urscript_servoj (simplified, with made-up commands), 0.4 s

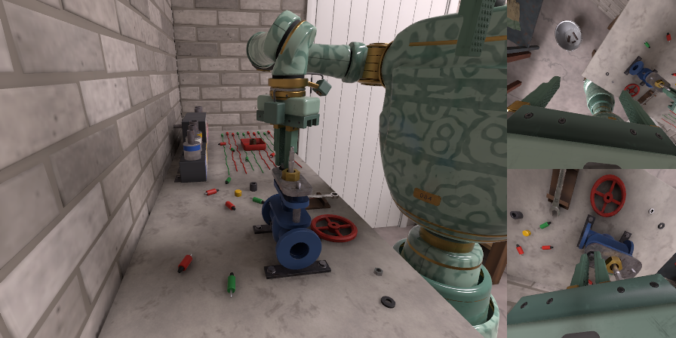R joints 107 31 -92 103 -119 109 22, 481 -111 170, 0 0 -100, -26 97 0, 12. L joints 133 39 -99 86 162 -131 95, 513 231 356, 0 0 -100, 0 -100 0, 110. Torso joints 268. Base. Camera 771 288 334, -45 -82 -35, -88 48 0
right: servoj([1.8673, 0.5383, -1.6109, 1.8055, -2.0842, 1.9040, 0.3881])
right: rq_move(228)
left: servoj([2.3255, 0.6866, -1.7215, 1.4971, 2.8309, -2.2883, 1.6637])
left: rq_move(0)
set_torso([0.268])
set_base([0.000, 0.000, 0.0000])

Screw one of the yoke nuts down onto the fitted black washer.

right: servoj([1.7643, 0.5361, -1.4871, 1.8072, -2.2255, 2.0333, 1.2507])
right: rq_move(255)
left: servoj([2.3222, 0.6861, -1.7211, 1.4966, 2.8280, -2.2866, 1.6624])
set_base([0.000, 0.000, 0.0003])
